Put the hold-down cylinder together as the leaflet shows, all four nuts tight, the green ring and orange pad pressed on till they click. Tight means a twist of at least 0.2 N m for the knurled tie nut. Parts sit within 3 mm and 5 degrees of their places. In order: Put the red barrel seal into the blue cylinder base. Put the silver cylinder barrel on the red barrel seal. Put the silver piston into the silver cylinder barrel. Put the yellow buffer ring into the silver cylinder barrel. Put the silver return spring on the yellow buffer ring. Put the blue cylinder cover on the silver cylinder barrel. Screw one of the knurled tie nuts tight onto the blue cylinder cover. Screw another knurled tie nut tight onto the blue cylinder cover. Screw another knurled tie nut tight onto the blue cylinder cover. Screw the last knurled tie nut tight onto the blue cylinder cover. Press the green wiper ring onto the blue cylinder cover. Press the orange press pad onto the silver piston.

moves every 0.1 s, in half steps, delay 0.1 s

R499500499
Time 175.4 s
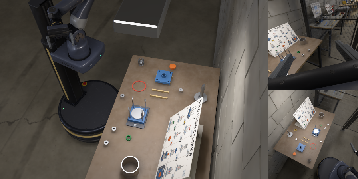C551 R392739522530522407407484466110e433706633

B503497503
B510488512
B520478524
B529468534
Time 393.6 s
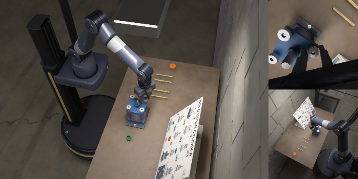C551 R502800474499600500575501567032e445699518

R499498499500390500500
R500498500501390499500
R499498501503390500500
R499500501500392500500
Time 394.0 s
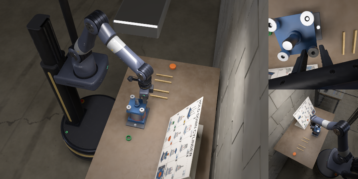C551 R502800474499600500503500600032e445699518

R499500501500390500500
R497498500500392500500
R499498499501390499500
R500498500503392500500
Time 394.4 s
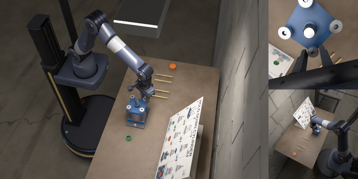C551 R502800474499600500429500570032e445699518

R499500501501390501500
R499500501500392500500
R497498500501390499500
R499498499501390499500
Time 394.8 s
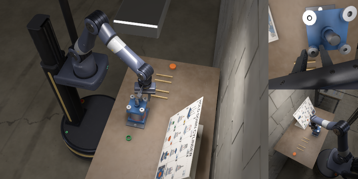C551 R502800474499600500400499495032e445699518

R500498500500398500500
R499498501500436500500
R499500501500478500500
R497500500
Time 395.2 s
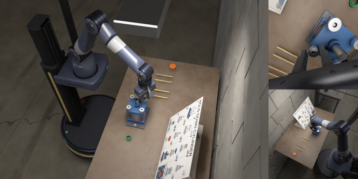C551 R502800474499600500419499441032e445699518

R497500500500500500478
hold
R500498500
hold
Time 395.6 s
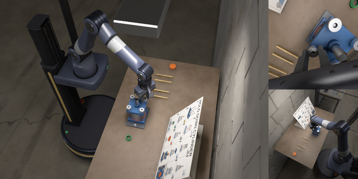C551 R502801474499600500420499440025e445699518

R500498500500508500500
R500498500499546499500
R500498500499588499500
R500498500499606499500
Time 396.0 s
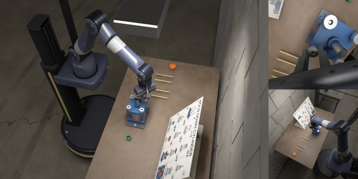C551 R502801474499600500408499460025e445699518

R499498499500608500500
R499498499499608501500
R497498500499610501500
R497498500497610500500
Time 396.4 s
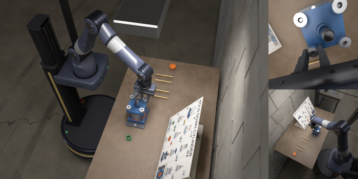C551 R502801474499600500408499539025e445699518

R497498500499610501500
R497498500499610501500
R497498500499610501500
R497498500499610501500
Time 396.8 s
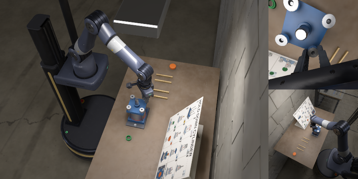C551 R502801474499600500467500594025e445699518

R497498500500608500500
R497498500499608499500
R497498500497610500500
R496498502499608501500
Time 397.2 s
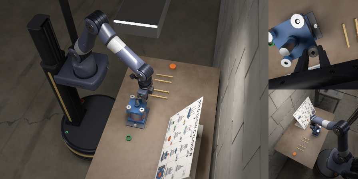C551 R502801474499600500546500589025e445699518

R497498503499610501500
R497496503499610501500
R499496501499610501500
R499496501497608500500
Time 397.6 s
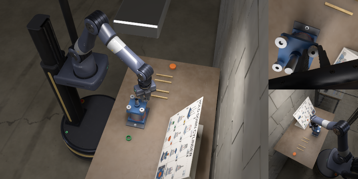C551 R502801474499600500597501526025e445699518

R499496501497608500500
R499496501499608501500
R499496501500610500500
R499496501500610500500
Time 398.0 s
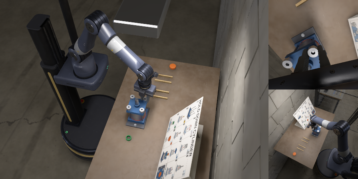C551 R502801474499600500585501447025e445699518

R499496501499610501500
R499496501499610501500
R499496501497610500500
R499498501499610499500
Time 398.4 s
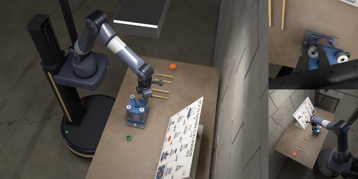C551 R502801474499600500529501404024e445699518

R499498501499604499500
R499498501500486500500
hold
hold
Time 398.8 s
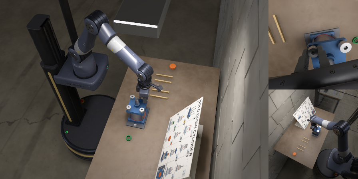C551 R502801474499600500494500400024e445699518

hold
hold
R499498501500498500513
hold
hold
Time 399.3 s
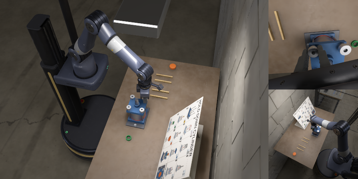C551 R502801474499600500495500400025e445699518

hold
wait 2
R497492500
R497484500
R499474499
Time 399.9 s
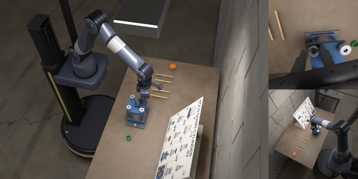C551 R502800474499600500496500400036e445699518

R499470499
R499474499500500497500
R498480493501502493522
R499484480501504487500
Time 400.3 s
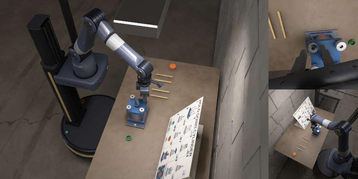C551 R502795474500600500496500400036e443697520

R501486466497506482500
R507490453497510473500
R512494444497510468500
R513498442495510463500
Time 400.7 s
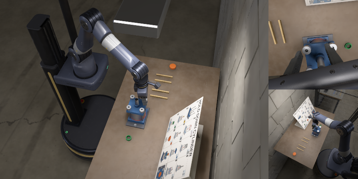C551 R503792467513599499491500400058e439696518

R515498447495508463500
R515498447495508463500
R511502448494508465500
R504502447492508464500
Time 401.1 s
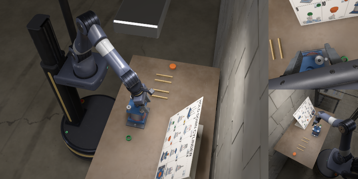C551 R506792455539592494484500401058e435697514

R497502446492510464500
R484506449492512466500
R469508451492514469500
R442512457491516476500
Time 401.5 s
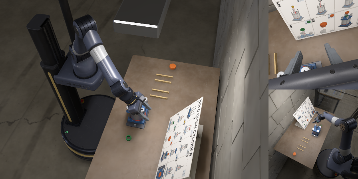C551 R506793443561578486477500403058e432698508

R419518465493518486500
R406522473498518493500
R404526479500518497500
R422528482500516500500
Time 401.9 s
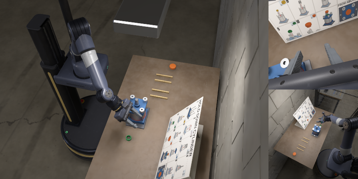C551 R490797435567570475465500406058e425698505

R445528484499512501500
R472534489
R490542496500502500500
R497558500
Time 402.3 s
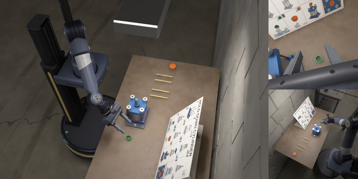C551 R477803431565569469457500410058e421699502

R499570501
R501564501
R501546501
R499522501
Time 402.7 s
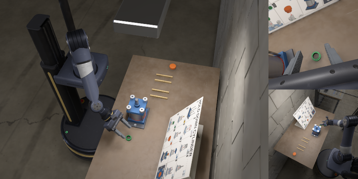C551 R477817431565569469457500410058e424706493

R499506501
hold
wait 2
R503510503
R506522502
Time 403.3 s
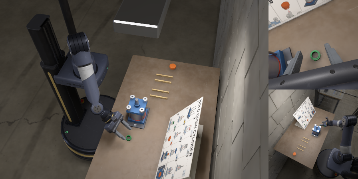C551 R477820431565569469457500410058e424708491

R507532504
R506534502
R503532503
R500526500
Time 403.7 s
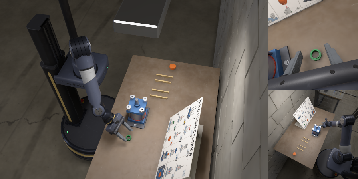C551 R479826432565569469457500410058e427712488

R499518501
R499512501
R499506501
hold
